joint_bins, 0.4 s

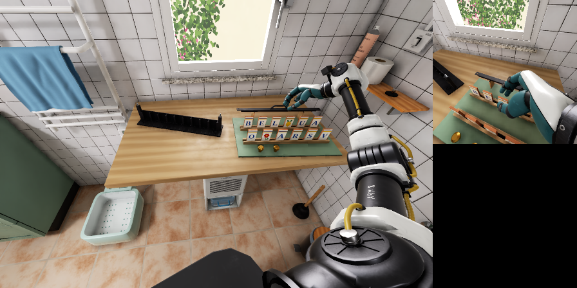R joints 38 66 62 86 -73 6, 503 -614 171, 21 54 -82, 94 -35 1, 20, tips 15 30 124, 24 64 125, 6 64 125, -10 41 66, -21 39 60. Torso joints 328. Base. Camera 88 -44 570, 62 -33 -72, -45 -89 2

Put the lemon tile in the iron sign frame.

139 125 116 120 121 117 51 128 128 128 128 128 128 128 128 128 128 128 128 128 128 128 128 128 128 128
